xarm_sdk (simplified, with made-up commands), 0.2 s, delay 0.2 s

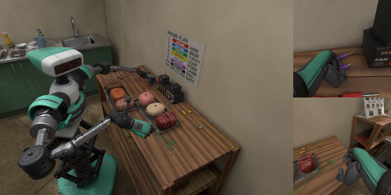R 537 -214 239, 18 56 -81, 94 -35 -3, 11, tips 18 28 106, 18 66 107, 6 44 74, -10 40 66, -21 39 60. L 584 635 -4, 34 -24 -91, -67 -74 -5, 1, tips 18 -34 105, 19 -56 107, 6 -43 73, -10 -40 65, -21 -39 59. Base. Camera 556 -873 905, -3 82 -57, 100 3 0
right.set_servo_cartesian([537.3, -213.6, 239.4, -177.9, -36.1, 68.3])
right.set_gripper_position(101)
right.move_thumb(17.9, 28.2, 106.2)
right.move_index(17.7, 65.7, 107.4)
right.move_middle(6.3, 43.5, 74.3)
right.move_ring(-9.7, 40.5, 65.8)
right.move_little(-21.1, 39.3, 59.9)
left.set_servo_cartesian([583.6, 635.4, -4.1, -176.8, -24.3, -43.2])
left.set_gripper_position(9)
left.move_thumb(18.2, -33.9, 105.2)
left.move_index(19.0, -56.3, 106.8)
left.move_middle(6.4, -43.5, 73.4)
left.move_ring(-9.7, -40.2, 65.4)
left.move_little(-21.2, -39.1, 58.8)
base.move(0.0, 0.0, 0.0)

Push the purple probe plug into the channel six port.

right.set_servo_cartesian([537.5, -213.3, 239.5, -177.8, -36.0, 68.3])
right.move_index(17.6, 65.9, 107.5)
right.move_middle(6.3, 43.5, 74.5)
right.move_ring(-9.8, 40.8, 65.9)
right.move_little(-20.7, 39.3, 59.9)
left.set_servo_cartesian([583.3, 635.8, 9.5, -176.8, -24.3, -43.2])
left.set_gripper_position(5)
left.move_thumb(21.2, -56.7, 90.8)
left.move_index(23.7, -34.9, 92.2)
left.move_middle(6.5, -43.5, 68.2)
left.move_ring(-9.7, -40.1, 60.3)
left.move_little(-20.2, -39.0, 55.7)
